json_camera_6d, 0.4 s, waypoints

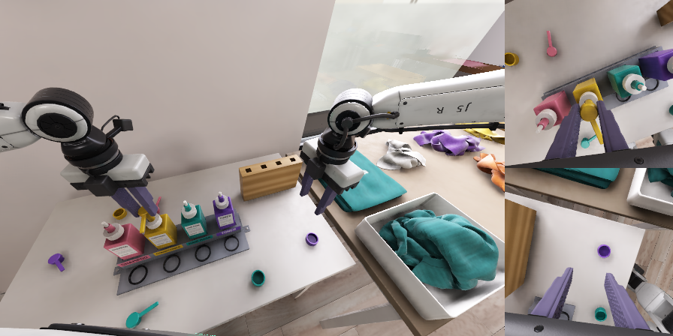R 164 90 463, 0 71 71, 42 64 -64, 54. L -271 107 424, 0 70 71, 100 -5 5, 28. Base. Camera 587, 0 -71 -70
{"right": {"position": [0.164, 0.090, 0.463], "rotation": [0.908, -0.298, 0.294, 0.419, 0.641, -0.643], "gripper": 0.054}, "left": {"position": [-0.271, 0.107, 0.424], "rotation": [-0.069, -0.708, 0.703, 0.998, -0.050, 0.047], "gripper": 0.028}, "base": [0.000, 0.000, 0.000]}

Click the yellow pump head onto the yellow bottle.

{"right": {"position": [0.163, 0.089, 0.464], "rotation": [0.908, -0.299, 0.294, 0.419, 0.640, -0.644], "gripper": 0.054}, "left": {"position": [-0.271, 0.101, 0.418], "rotation": [-0.069, -0.703, 0.708, 0.998, -0.051, 0.046], "gripper": 0.018}, "base": [0.000, 0.000, 0.000]}
